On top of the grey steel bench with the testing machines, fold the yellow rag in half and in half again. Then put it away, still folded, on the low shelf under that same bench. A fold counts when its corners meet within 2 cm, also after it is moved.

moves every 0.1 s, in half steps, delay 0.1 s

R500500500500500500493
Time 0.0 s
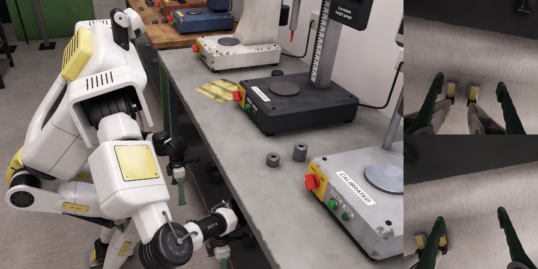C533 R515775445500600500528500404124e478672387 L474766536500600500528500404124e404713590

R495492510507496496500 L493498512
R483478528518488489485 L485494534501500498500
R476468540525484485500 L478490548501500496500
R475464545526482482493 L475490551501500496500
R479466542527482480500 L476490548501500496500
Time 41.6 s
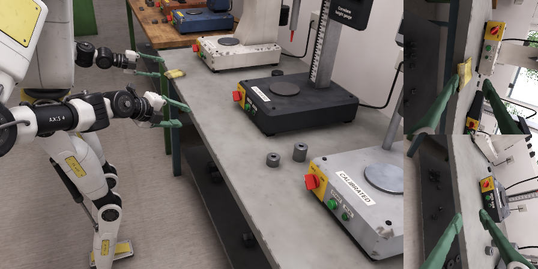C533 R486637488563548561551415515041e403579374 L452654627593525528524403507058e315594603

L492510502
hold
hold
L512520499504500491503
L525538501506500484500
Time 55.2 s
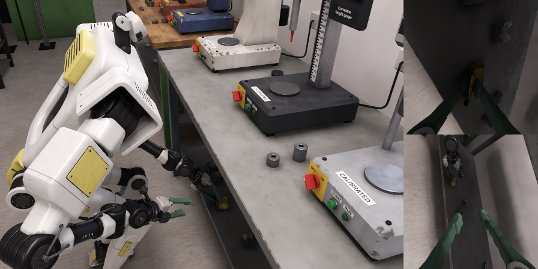C533 R486737488563548561551415515041e399666382 L523815578564576490575435489004e408715592

hold
L500500500
hold
hold
L502500499501500502510
L502498499501500504512
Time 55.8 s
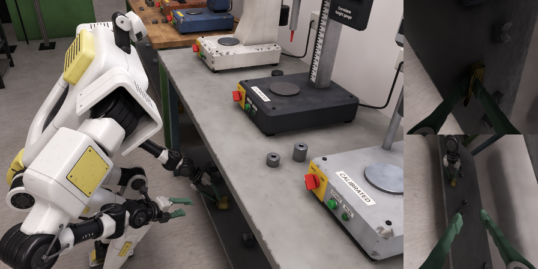C533 R486737488563548561551415515041e399666383 L523815578564577490576436489004e408715592

L502494499
L500494500501500504505
L492496502
L486496502
L472498504
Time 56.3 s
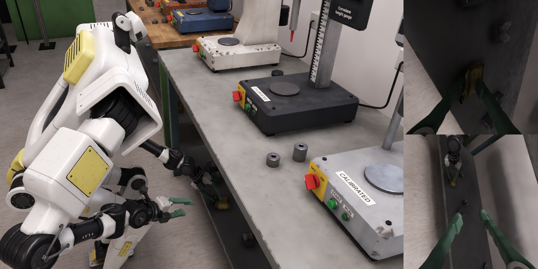C533 R486737488563548561551415515041e399666383 L522814578561578491578438488021e406715592

L467492507500500500514
L458482514499500498500
L455466523498500494530
L447450532497500490500
L444436537499500488538e406490533
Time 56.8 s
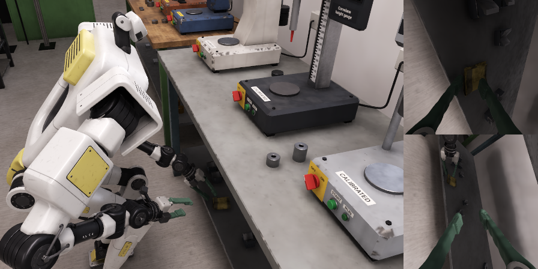C533 R486737488563548561551415515041e399666382 L511808582563577490576436489048e389715595

L443432539498500486500
L448436538498500486500
L469460523
L491486507
hold
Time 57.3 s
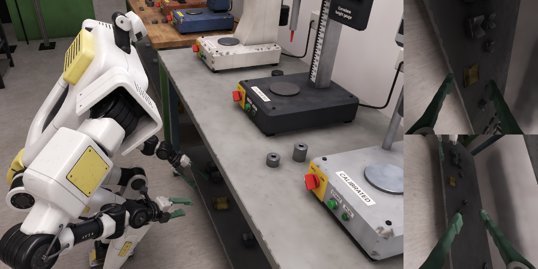C533 R486737488563548561551415515041e399666382 L499794590570571490570429490080e373712601

hold
L500500500
hold
hold
hold
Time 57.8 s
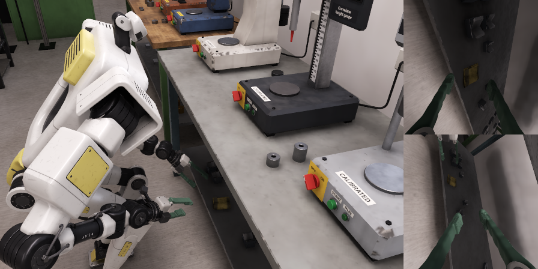C533 R486737488563548561551415515041e399666383 L500794590570571490570429490080e373712601

hold
hold
hold
hold
hold
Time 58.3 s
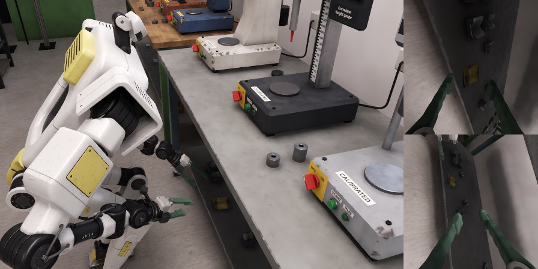C533 R486737488563548561551415515041e399666383 L500794590570571490570429490080e373712601

done
